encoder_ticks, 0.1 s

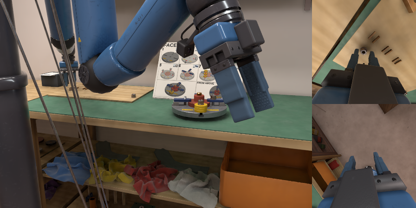R joints 72 -4 136 0 -104 0, 195 -574 226, 14 -43 -89, -95 -31 0, 57. L joints 75 27 64 0 -92 -2, 209 715 46, 0 0 -100, 96 -28 0, 33. Torso joints 801. Base. Camera -117 -852 337, 46 85 -26, 88 -48 -1
2870,2003,3590,2050,860,2047,57,2907,2356,2779,2047,1007,2030,33,801,0,0,2048

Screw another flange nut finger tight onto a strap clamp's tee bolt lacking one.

2870,2003,3590,2050,860,2047,57,2907,2358,2748,2047,1036,2032,33,801,0,0,2048
